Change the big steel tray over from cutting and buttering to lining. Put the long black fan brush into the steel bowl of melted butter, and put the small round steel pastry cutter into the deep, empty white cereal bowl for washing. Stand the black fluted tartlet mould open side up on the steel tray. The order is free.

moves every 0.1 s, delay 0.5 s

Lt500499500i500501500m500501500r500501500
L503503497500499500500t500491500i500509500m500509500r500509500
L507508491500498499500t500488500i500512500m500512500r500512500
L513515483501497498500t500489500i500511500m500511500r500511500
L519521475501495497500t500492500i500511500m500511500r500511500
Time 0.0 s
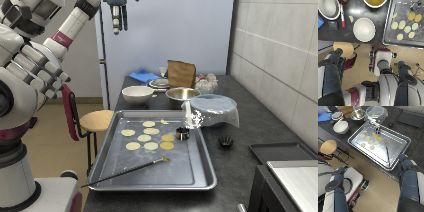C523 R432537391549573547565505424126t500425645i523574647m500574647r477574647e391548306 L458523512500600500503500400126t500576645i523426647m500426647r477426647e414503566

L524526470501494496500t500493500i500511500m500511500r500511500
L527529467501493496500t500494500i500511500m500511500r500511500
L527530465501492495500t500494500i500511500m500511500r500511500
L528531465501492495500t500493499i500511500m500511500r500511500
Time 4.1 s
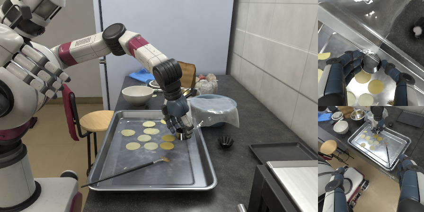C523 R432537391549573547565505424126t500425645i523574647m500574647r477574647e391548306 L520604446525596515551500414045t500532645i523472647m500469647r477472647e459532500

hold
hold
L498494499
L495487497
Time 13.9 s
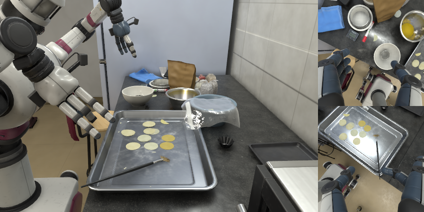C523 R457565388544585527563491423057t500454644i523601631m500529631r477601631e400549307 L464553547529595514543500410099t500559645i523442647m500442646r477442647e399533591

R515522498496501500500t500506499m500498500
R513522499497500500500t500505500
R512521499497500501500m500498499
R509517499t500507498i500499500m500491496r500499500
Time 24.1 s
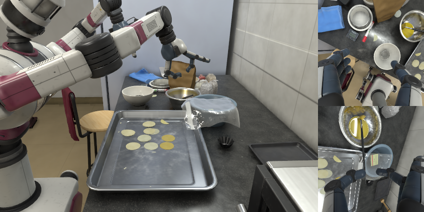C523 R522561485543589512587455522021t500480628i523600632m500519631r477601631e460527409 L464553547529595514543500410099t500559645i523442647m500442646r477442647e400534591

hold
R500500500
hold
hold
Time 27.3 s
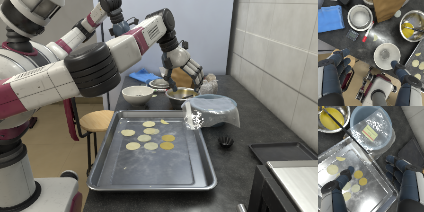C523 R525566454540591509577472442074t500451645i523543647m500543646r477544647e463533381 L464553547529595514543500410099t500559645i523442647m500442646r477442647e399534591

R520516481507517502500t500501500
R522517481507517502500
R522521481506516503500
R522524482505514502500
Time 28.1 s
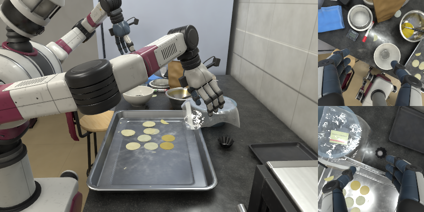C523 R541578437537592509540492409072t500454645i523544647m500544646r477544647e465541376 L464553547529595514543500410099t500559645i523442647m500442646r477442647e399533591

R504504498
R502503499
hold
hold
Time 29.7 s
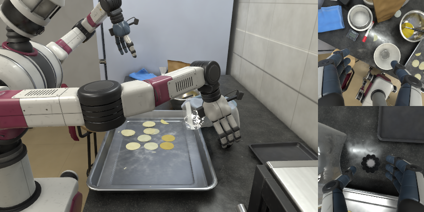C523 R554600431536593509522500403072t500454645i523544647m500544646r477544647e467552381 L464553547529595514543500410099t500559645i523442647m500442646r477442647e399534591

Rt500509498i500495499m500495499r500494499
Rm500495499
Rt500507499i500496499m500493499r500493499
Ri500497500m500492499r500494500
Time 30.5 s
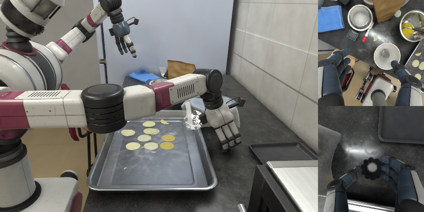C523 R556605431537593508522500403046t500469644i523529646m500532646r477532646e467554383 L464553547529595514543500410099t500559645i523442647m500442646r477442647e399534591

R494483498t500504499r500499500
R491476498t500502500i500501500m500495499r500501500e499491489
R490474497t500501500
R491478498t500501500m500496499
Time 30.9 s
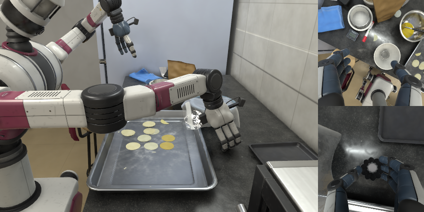C523 R556605431537593508523500403044t500470644i523527646m500532647r477528646e467554383 L464553547529595514543500410099t500559645i523442647m500442646r477442647e400534591

R493481498t500501500
R494487499t500502500m500495499
R496492499t500503499i500499500
Rt500504499r500499500
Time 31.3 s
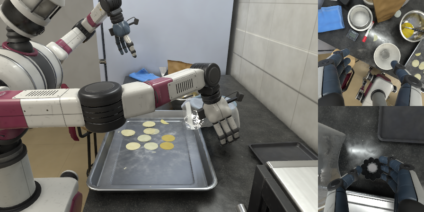C523 R553598430537593509522500403045t500469644i523528646m500532647r477527646e467551378 L464553547529595514543500410099t500559645i523442647m500442646r477442647e400534591

hold
hold
R493500496
R484500491
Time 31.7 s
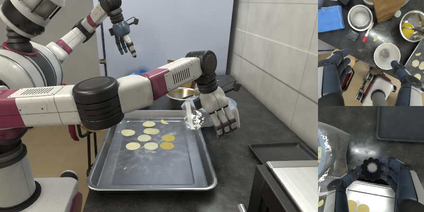C523 R550591430537593509522500403045t500468645i523528646m500531646r477527646e466548376 L464553547529595514543500410099t500559645i523442647m500442646r477442647e400534591

R474499484t500503500
R466499481r500501501
R459498477
R456497475m500496500
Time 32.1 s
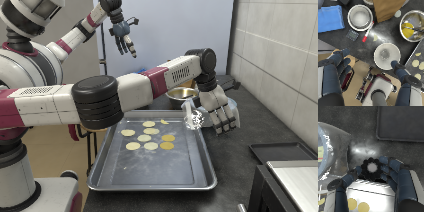C523 R549590429537593509522500403045t500469645i523528646m500531646r477527646e466547375 L464553547529595514543500410099t500559645i523442647m500442646r477442647e400534591

R454497474t500502500e479502457
R455499475i500500501
R461508478t500501500m500497500r500501500
R469517483499499502500i500501500
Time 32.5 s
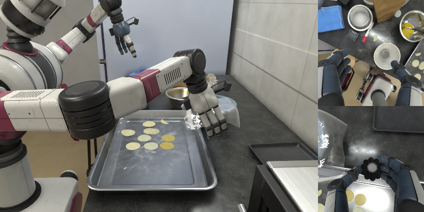C523 R538590423537592509522500403045t500468645i523528646m500531646r477527646e461547358 L464553547529595514543500410099t500559645i523442647m500442646r477442647e400534591

R481525489
R490527494t500501500
R496523498
R498518499
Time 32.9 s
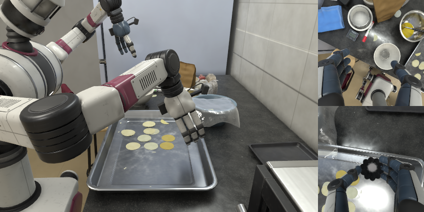C523 R521589414538592509522500403045t500468645i523528646m500531647r477528647e454547345 L464553547529595514543500410099t500559645i523442647m500442646r477442647e399533591

R500515500
R500512500m500497499
R500507500
hold
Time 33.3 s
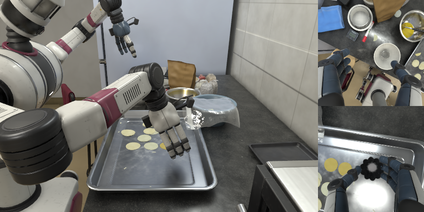C523 R512598409537593508523500403046t500468645i523529646m500532647r477529647e449551337 L464553547529595514543500410099t500559645i523442647m500442646r477442647e400534591

Rt500502499
Rt500503499
Ri500499500m500496499
Rm500497500
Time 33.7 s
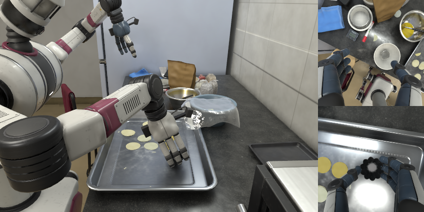C523 R511605409536593508523500403046t500468645i523529646m500531647r477528647e448554336 L464553547529595514543500410099t500559645i523442647m500442646r477442647e399533591

Rt500501500i500499500m500499500
Rt500499500i500501500m500501500r500501500
Rt500497500i500503500m500502500r500503500
Rt500496500i500505500m500503500r500504500
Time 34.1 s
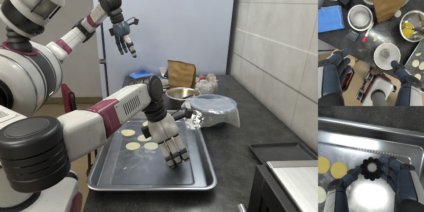C523 R511605409536593508523499403046t500468645i523529646m500531647r477528646e448554336 L464553547529595514543500410099t500559645i523442647m500442646r477442647e399534591

Rt500495500i500506500m500504500r500506500
Rt500495500i500507500m500504500r500510501
Rr500511501
Rr500510501
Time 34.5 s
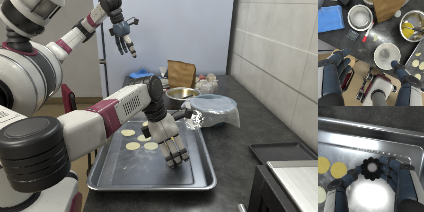C523 R511605409536593508523499403047t500467645i523528646m500532647r477528646e448554336 L464553547529595514543500410099t500559645i523442647m500442646r477442647e399534591

Rr500508501
R501500500t500496500i500503500m500503500r500509500
R501495500t500497500r500508500
R500489500r500506500
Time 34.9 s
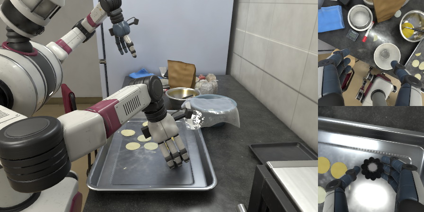C523 R511605409536593508523500403056t500463645i523535646m500536647r477533646e448554336 L464553547529595514543500410099t500559645i523442647m500442646r477442647e399534591

R500479500r500499500e500494500
R500470500r500495500e500491501
R499461500
R494454499500501500500t500495500i500505500m500505500r500501500
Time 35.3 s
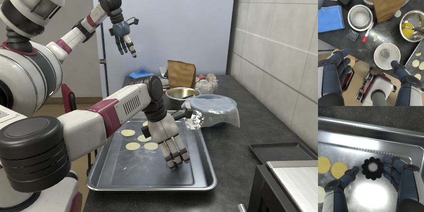C523 R511604409536593508523499403060t500460645i523538646m500538647r477542647e448553336 L464553547529595514543500410099t500559645i523442647m500442646r477442647e400534591

R480455497t500487500i500513500m500513500r500511500
R468460496500501501500t500482500i500518500m500517500r500516500
R460469494500502501500r500513500
R457476494500502501500
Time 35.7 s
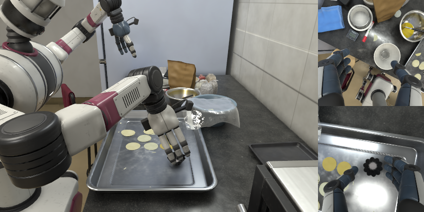C523 R511597409536593508523500403063t500459645i523539646m500540647r477543646e448551337 L464553547529595514543500410099t500559645i523442647m500442646r477442647e400534591

R460482494500502502500e487493488
R465484495500502502500e490494492
R471488496
R476489497499501501500
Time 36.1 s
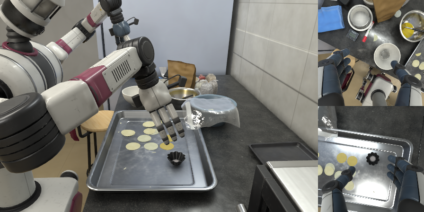C523 R502577407536593508521500402089t500446645i523554647m500553647r477553647e444541334 L464553547529595514543500410099t500559645i523442647m500442646r477442647e400534591

R483492497
R489495498500501501500m500501500
R494498499
hold
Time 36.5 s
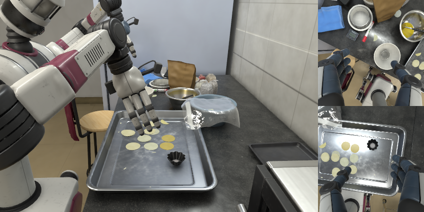C523 R486569405536593507518500402098t500441645i523558647m500557647r477557647e439538329 L465553547529595514543500410099t500559645i523442647m500442646r477442647e400534591

hold
hold
hold
hold
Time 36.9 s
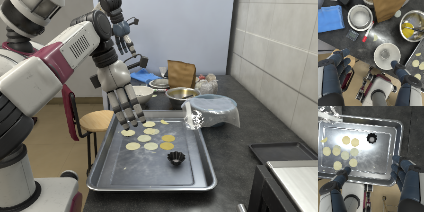C523 R480566404535593506517500401099t500441645i523558646m500558647r477558647e437536328 L464553547529595514543500410099t500559645i523442647m500442646r477442647e400534591

hold
hold
hold
hold
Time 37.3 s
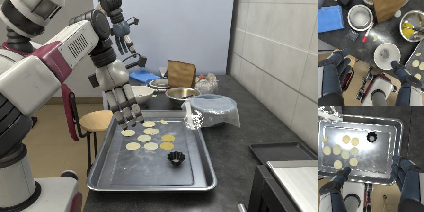C523 R479566404535594506517500401099t500441645i523558646m500558647r477558647e437536328 L464553547529595514543500410099t500559645i523442647m500442646r477442647e400534591

hold
hold
hold
hold
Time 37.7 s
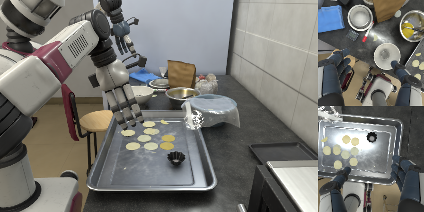C523 R479566404535594506517500401099t500441645i523558646m500558647r477558647e437536328 L464553547529595514543500410099t500559645i523442647m500442646r477442647e400534591

hold
hold
hold
hold
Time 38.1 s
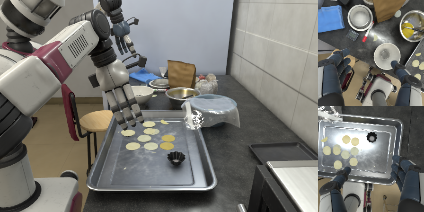C523 R479566404535594506517500401099t500441645i523558646m500558647r477558647e437536328 L464553547529595514543500410099t500559645i523442647m500442646r477442647e400534591

hold
hold
hold
hold
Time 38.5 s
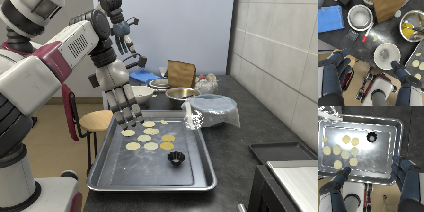C523 R479566404535594506517500401099t500441645i523558646m500558647r477558647e437536328 L464553547529595514543500410099t500559645i523442647m500442646r477442647e400534591

done
